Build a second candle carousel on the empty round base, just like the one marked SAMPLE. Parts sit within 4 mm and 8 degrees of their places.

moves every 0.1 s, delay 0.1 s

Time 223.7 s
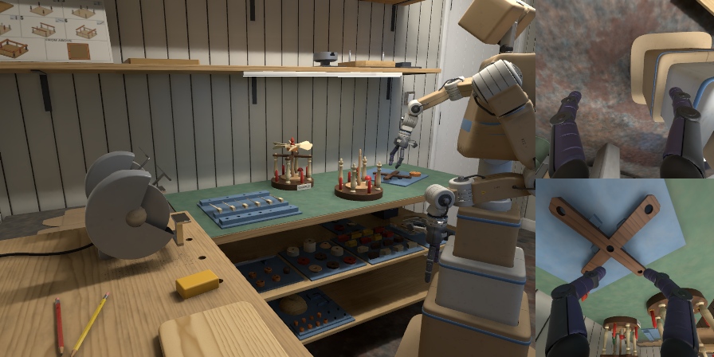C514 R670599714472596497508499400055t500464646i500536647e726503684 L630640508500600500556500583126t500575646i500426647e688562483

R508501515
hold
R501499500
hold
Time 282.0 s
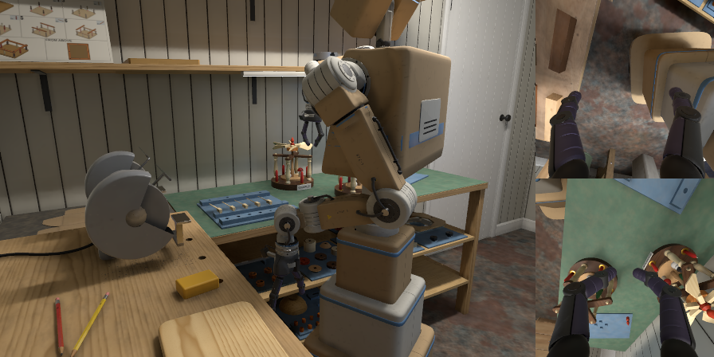C514 R543559638501600505425497566023t500480646i500520647e593473625 L515640460500600500557500582126t500575646i500426647e572562434

B488506565
B490505556
B492504545
B494503532
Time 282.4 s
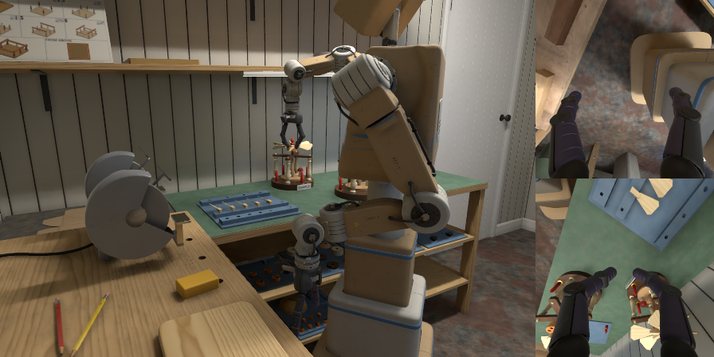C514 R524559625500600505415497553023t500480646i500520647e575473621 L525640445500600500543500590126t500575646i500426647e586562429

B497502519
hold
hold
hold
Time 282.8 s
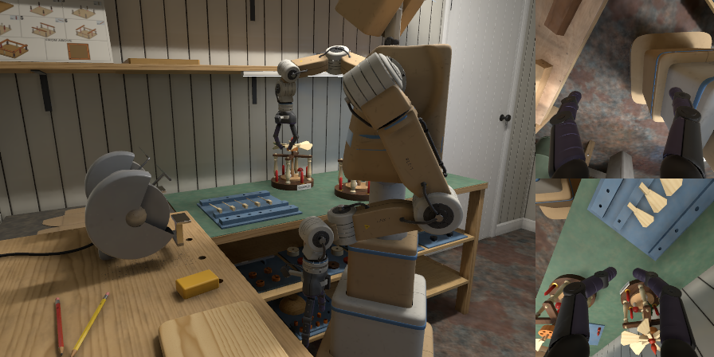C514 R520559622500600505413497550023t500480646i500520647e571473620 L527640442500600500540500592126t500575646i500426647e588562428

hold
hold
hold
R498505496
R495513493500499500500
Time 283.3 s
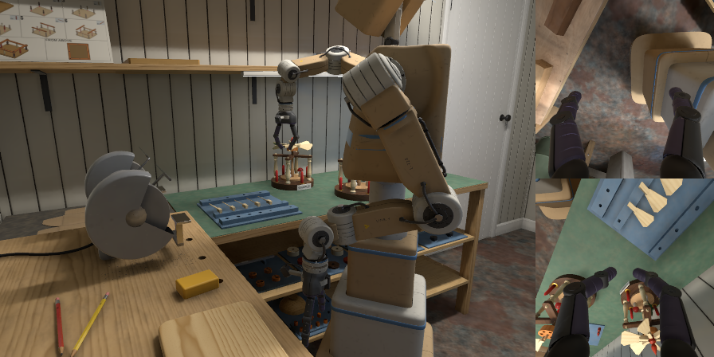C514 R520559622500600505413497550023t500480646i500520647e571474620 L527640442500600500540500592126t500575646i500426647e588562428

R490523489500492500500
R487531486499483500500
R486536483499475500500
R485536483499470500500
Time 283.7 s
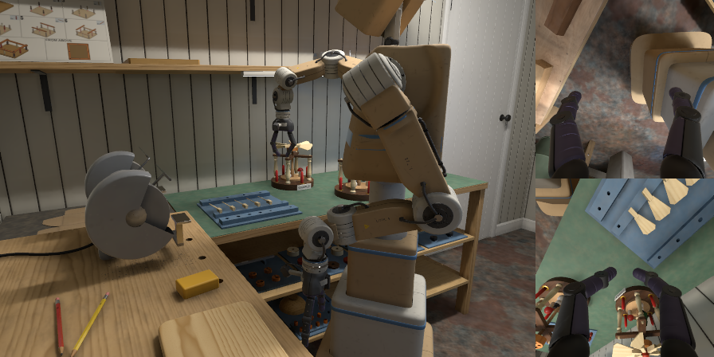C514 R516570618500600504407498535023t500480646i500520647e565480617 L527640442500600500540500592126t500575646i500426647e588562428

R486534484498468500500
R486534484498467500500e481524488
R486534485499468500500e482529488
R485536484499468500500e480530485
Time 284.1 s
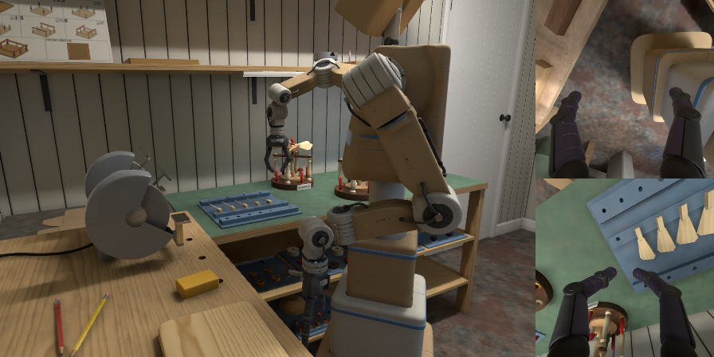C514 R509585612500600501400500491023t500480646i500520647e557490613 L527640442500600500540500592126t500575646i500426647e588562428

R485535484499473500500e482532481
R486534484499479500500
R489526488500488500500
R493517492
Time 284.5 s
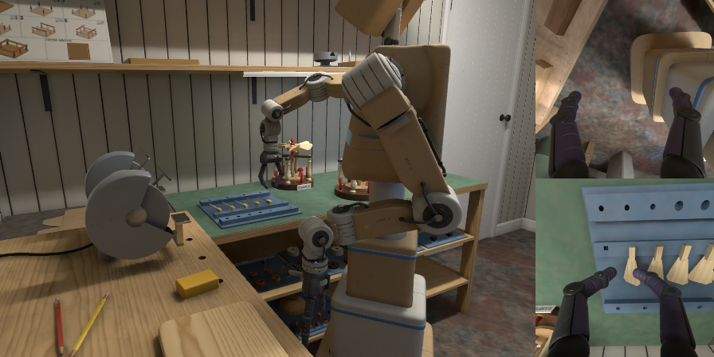C514 R503600606501600500410500457023t500480646i500520647e549502604 L527640442500600500540500592126t500575646i500426647e588562428

R497508495
hold
hold
hold
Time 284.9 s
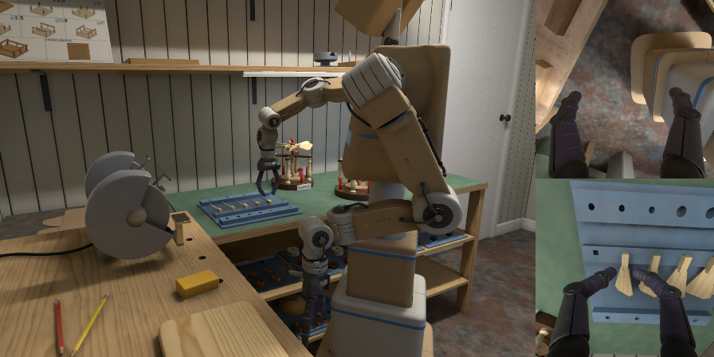C514 R502603604500600500411500455023t500480646i500520647e548504603 L527640442500600500540500592126t500575646i500426647e588562428

hold
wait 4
R501507500
R500515500
R500518500
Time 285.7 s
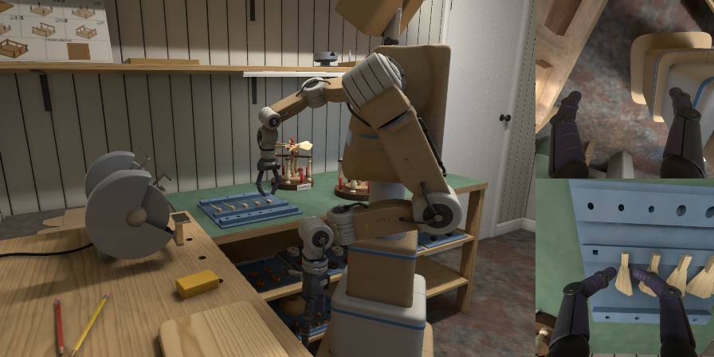C514 R501605604500600500410500456023t500480646i500520647e548506602 L527640442500600500540500592126t500575646i500426647e588562428

R501516500
R501510500500500501500
hold
hold
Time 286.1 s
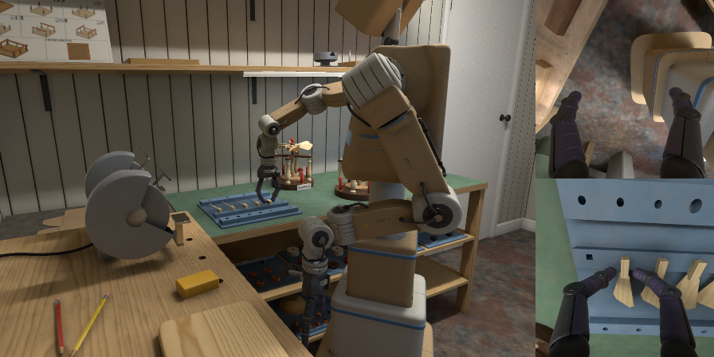C514 R501611605500600500410500456023t500480646i500519647e548510600 L527640442500600500540500592126t500575646i500426647e588562428

hold
hold
Rt500505500i500495500
R502499499
Rt500505500i500495500
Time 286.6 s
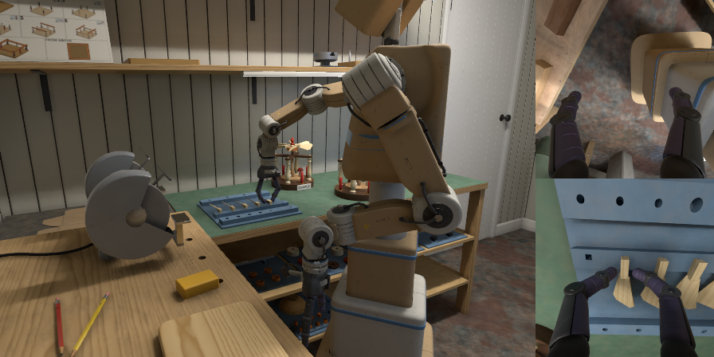C514 R501611605500600500410500456017t500483646i500517647e548510600 L527640442500600500540500592126t500575646i500426647e588562428

Rt500505500i500494500
Rt500505500i500495500
Rt500505500i500495500
Rt500503499i500494498
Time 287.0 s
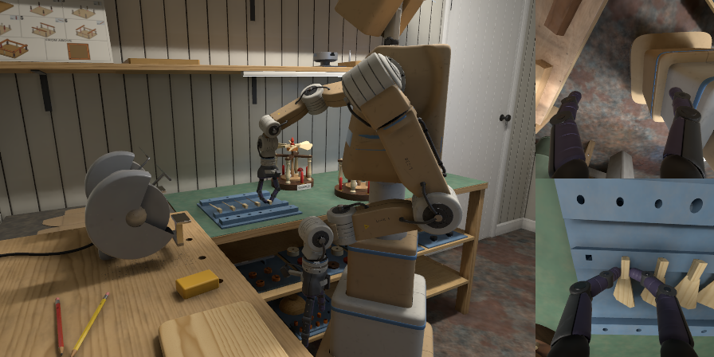C514 R501611605500600500410499456009t500487646i500514647e548510600 L527640442500600500540500592126t500575646i500426647e588562428

Rt500511495i500482492
Rt500518490i500472484
Rt500520489i500469482
Rt500520489
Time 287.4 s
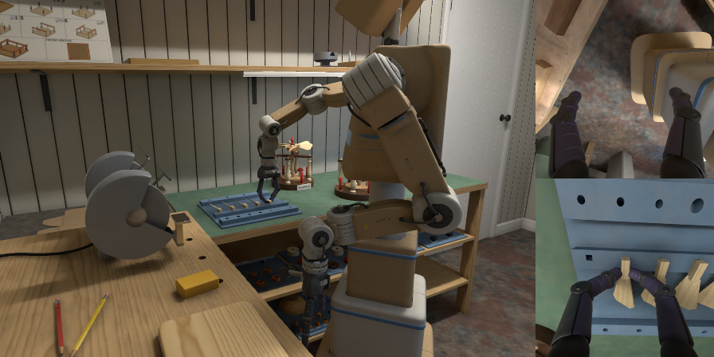C514 R501611605500600500410500456006t500489645i500512646e548510600 L527640442500600500540500592126t500575646i500426647e588562428

R501498499
hold
hold
R501494499
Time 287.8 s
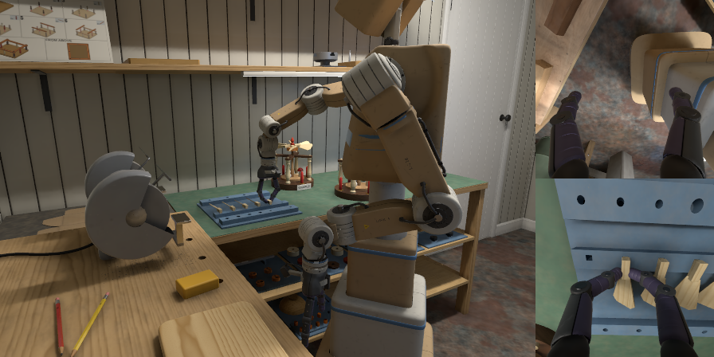C514 R501611604500600500410500456005t500489645i500512646e548510600 L527640442500600500540500592126t500575646i500426647e588562428

R501489499
R501485499
R501483500
R501482500
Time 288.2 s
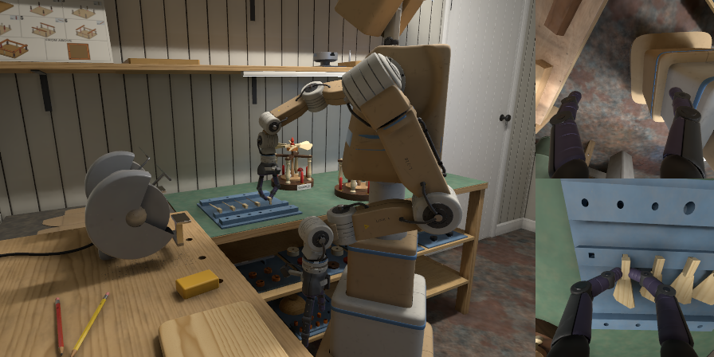C514 R501607604499600500410499456005t500489645i500512646e548507602 L527640442500600500540500592126t500575646i500426647e588562428

R501482499
R501487499
hold
hold
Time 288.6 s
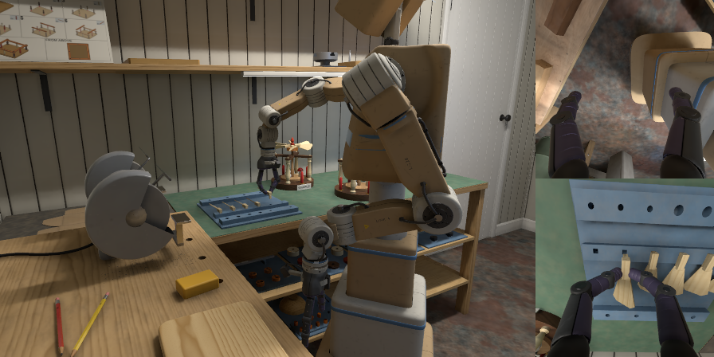C514 R501602604500600500410499456005t500489645i500512646e549503604 L527640442500600500540500592126t500575646i500426647e588562428

hold
R502490500
R503479501500501500500
R504464503501504501500
R505454503501507501500
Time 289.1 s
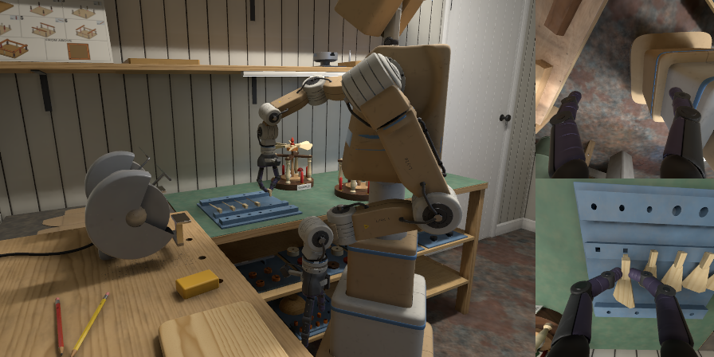C514 R502597605499600500410499457005t500489645i500512646e551498607 L527640442500600500540500592126t500575646i500426647e588562428

R505446503501509501500
R505444504501511501500
R504443504501511501500
R504447503501510500500e509463498
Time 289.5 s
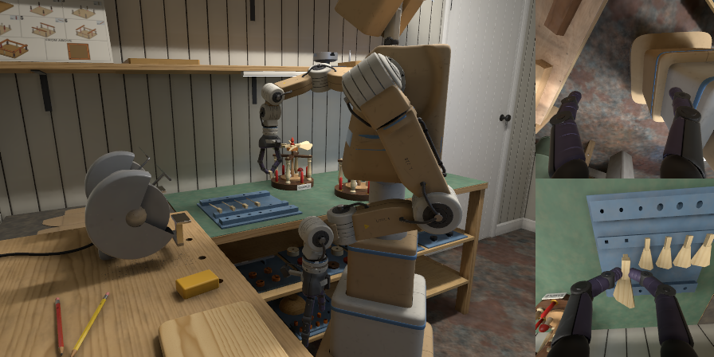C514 R503575607497600502405498469005t500489645i500512646e556485611 L527640442500600500540500592126t500575646i500426647e588562429

R503457502501506500500e505466493
R502467501e503474492
R502482500
hold
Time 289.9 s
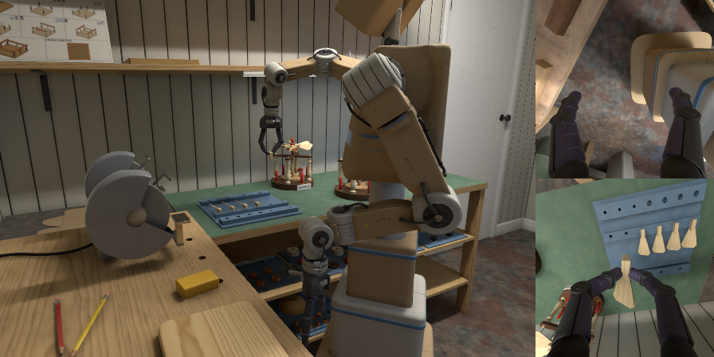C514 R504559608496600504403497476005t500490645i500512646e559475609 L527640442500600500540500592126t500575646i500426647e588562428

hold
R501499499
hold
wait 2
R501499498
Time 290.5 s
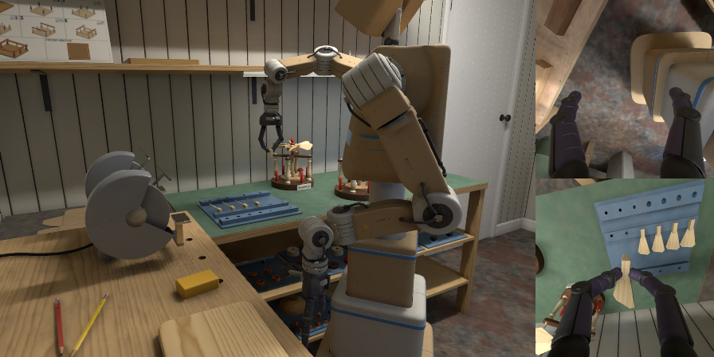C514 R504559608497600503403498476005t500490645i500512646e558474609 L527640442500600500540500592126t500575646i500426647e588562428

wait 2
R501498499
hold
B499498498
B496492492
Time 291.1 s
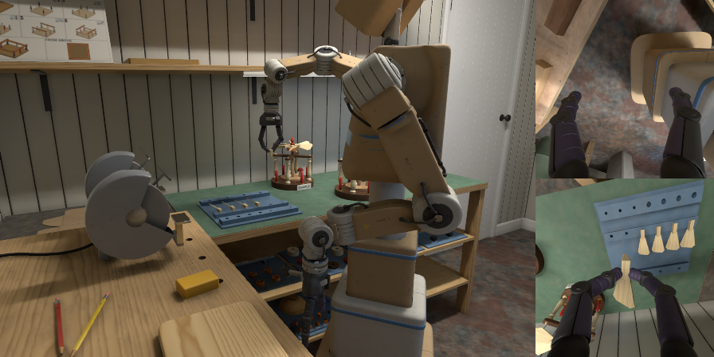C514 R504559608497600503403498476005t500490645i500512646e559474609 L527640442500600500540500592126t500575646i500426647e588562429

B491482484
B486473475
B481464467
B477458460
